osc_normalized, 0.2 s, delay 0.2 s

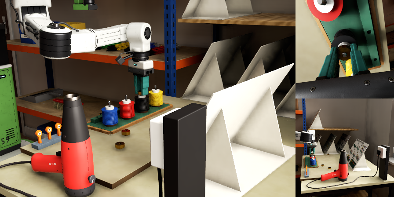R 722 172 109, 0 0 -100, -98 18 0, 26. Base. Camera 1597 -909 484, -59 76 -28, 79 61 -3

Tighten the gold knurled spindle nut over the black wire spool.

[0.000, 0.000, 0.000, 0.010, 0.009, -0.699, 0.99, 0.000, 0.000, 0.000]
